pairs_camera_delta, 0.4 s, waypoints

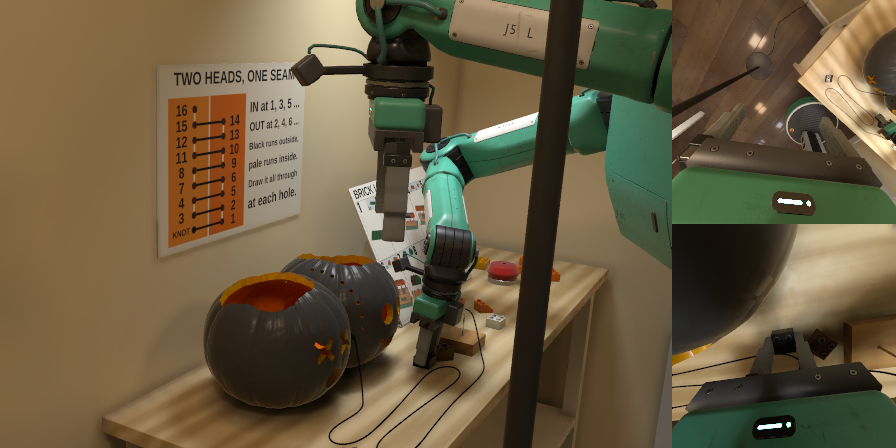R 162 236 1451, -17 94 30, 50 -18 85, 30. L 54 -10 822, -5 97 24, -1 -24 97, 110. Base. Camera 1345, 5 -97 -24

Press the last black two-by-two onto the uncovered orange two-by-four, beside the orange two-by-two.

R: position x=+1 y=-19 z=-5 rotation rx=-0.1 ry=+0.3 rz=-0.1 grip=-30 | L: position x=+0 y=+0 z=+1 rotation rx=-0.1 ry=+0.0 rz=+0.1 | base forward=+0 left=+0 turn_left=+0.0
